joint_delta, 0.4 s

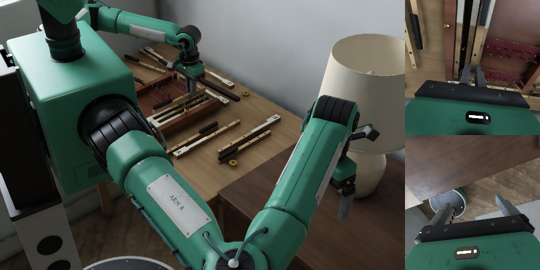R joints 19 88 -6 120 -85 102 -149, 416 -479 1058, 0 0 -100, 0 -100 0, 110. L joints 66 61 -81 111 -104 84 60, 512 323 859, -3 0 -100, -17 98 1, 11. Torso joints 638. Base. Camera -146 -1037 1824, 36 71 -61, 87 -49 -5

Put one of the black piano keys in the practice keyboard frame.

R500501500500500499500500 L491499497496494488494489 B500500500
